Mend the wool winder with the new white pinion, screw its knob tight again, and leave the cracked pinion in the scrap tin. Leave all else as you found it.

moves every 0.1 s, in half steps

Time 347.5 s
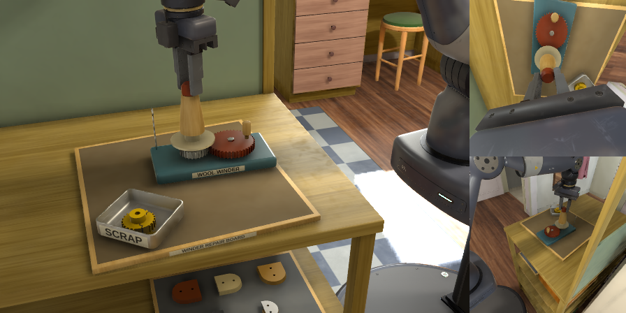C531 R476586454500600500558500418027e558515472

R499498502500612500500
R499498502502612501500
R499498502502612501500
R499498502502612501500
R499498502502612501500
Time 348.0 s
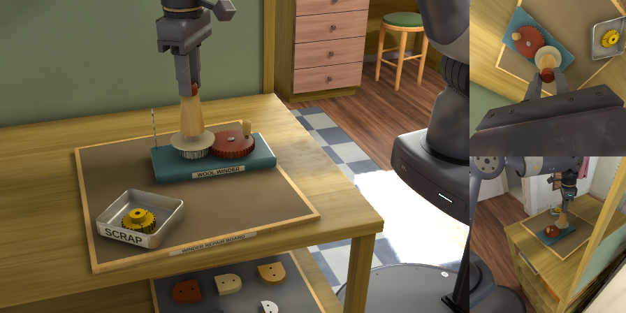C531 R476586454500600499459499409027e558515472

R497498503502612501500
R497498503502614501500
R499498504502612501500
R499498504503612500500
R499498504503614500500
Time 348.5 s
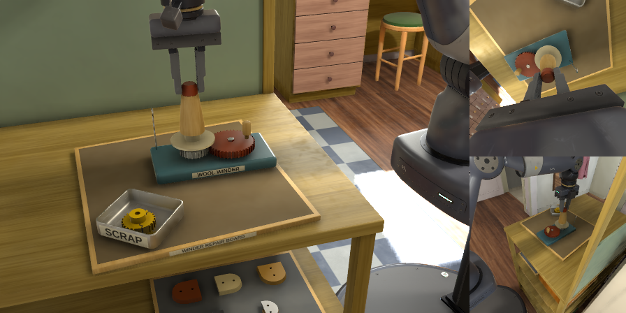C531 R476586453500600499402499480027e558515473

R500498503503612500500
R500498503502612501500
R502498504500614500500
R502498504500610500500
R502498504500590500500
